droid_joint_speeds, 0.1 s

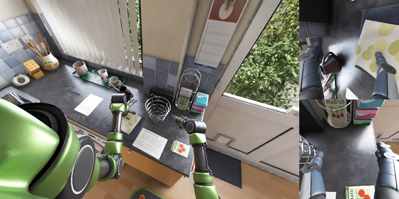R joints -24 9 97 25 -60 92, 626 20 115, 66 -3 -75, 3 -100 7, 126, tips 0 -75 146, 12 74 147, -12 74 147. L joints 24 8 99 1 -106 -24, 565 398 80, 66 0 -75, -75 0 -66, 126, tips 0 75 145, 12 -74 147, -12 -74 147. Torso joints 771. Camera 104 34 857, 59 27 -76, 42 -91 0

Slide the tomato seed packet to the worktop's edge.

[0.11, -0.10, 0.09, 0.24, -0.76, 0.52, 0.00, 0.000, 0.000, 0.000, 0.000, 0.000, 0.000, 0.000, 0.000, 0.000, 0.00, 0.00, 0.00, 0.00, 0.00, 0.00, 0.00, 0.000, 0.000, 0.000, 0.000, 0.000, 0.000, 0.000, 0.000, 0.000, 0.000]
